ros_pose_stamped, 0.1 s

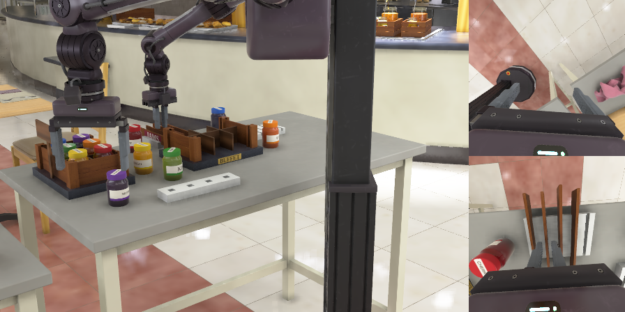R 477 -571 66, 0 0 -100, -74 -68 0, 18. L 400 422 244, 0 0 -100, 100 -2 0, 110. Base. Camera 45 1484 586, 8 -95 -29, -100 -8 -2
right_pose: {position: {x: 0.4774, y: -0.5708, z: 0.0665}, orientation: {x: -0.916, y: 0.401, z: 0.002, w: 0.002}}
right_gripper: {position: 0.0178}
left_pose: {position: {x: 0.4002, y: 0.4217, z: 0.2443}, orientation: {x: -0.714, y: -0.700, z: 0.001, w: 0.000}}
left_gripper: {position: 0.1100}
base: {forward: 0.0000, left: 0.0000, turn_left: 0.000}

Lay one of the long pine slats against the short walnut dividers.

right_pose: {position: {x: 0.4782, y: -0.5710, z: 0.0663}, orientation: {x: -0.916, y: 0.401, z: 0.002, w: 0.002}}
left_pose: {position: {x: 0.4006, y: 0.4217, z: 0.2442}, orientation: {x: -0.714, y: -0.700, z: 0.001, w: 0.000}}
base: {forward: 0.0000, left: 0.0000, turn_left: -0.001}
